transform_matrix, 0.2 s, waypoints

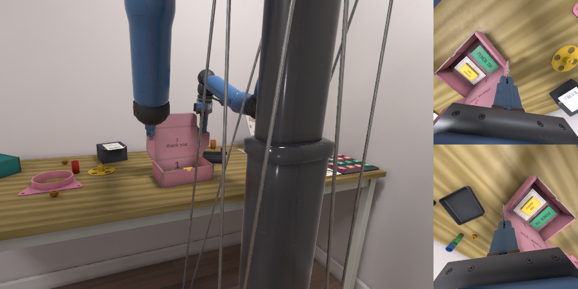R 523 -121 972, 3 4 -100, -75 66 1, 2. L 526 113 972, 2 -3 -100, 77 64 0, 2. Base. Camera -475 365 1194, 84 -47 -25, -48 -88 3
right matrix: -0.661 -0.750 0.026 0.523 -0.749 0.661 0.041 -0.121 -0.048 0.008 -0.999 0.972; gripper: 0.002
left matrix: -0.643 0.766 0.025 0.526 0.765 0.643 -0.034 0.113 -0.042 -0.003 -0.999 0.972; gripper: 0.002
base: 0.000 0.000 0.000

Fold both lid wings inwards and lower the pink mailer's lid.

right matrix: -0.910 -0.403 0.096 0.509 -0.403 0.915 0.025 -0.111 -0.098 -0.016 -0.995 0.970; gripper: 0.000
left matrix: -0.901 0.424 0.093 0.512 0.424 0.905 -0.022 0.103 -0.093 0.020 -0.995 0.970; gripper: 0.000
